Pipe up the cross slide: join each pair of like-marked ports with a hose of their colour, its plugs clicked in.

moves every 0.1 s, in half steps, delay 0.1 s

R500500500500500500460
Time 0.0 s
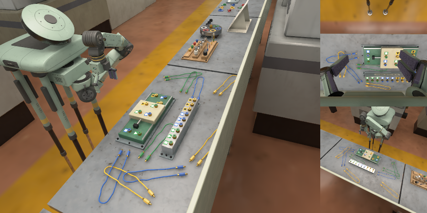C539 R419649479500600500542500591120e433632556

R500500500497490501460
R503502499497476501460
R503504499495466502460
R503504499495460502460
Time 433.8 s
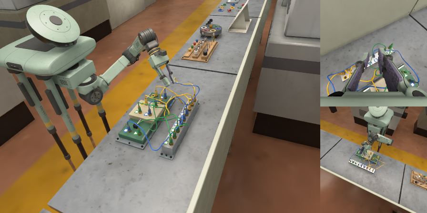C539 R500647474540574445418501443024e440653573

hold
hold
hold
hold
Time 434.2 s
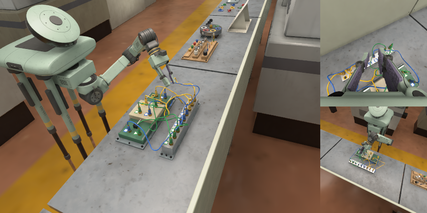C539 R500647474540574445418501443024e440653573

done
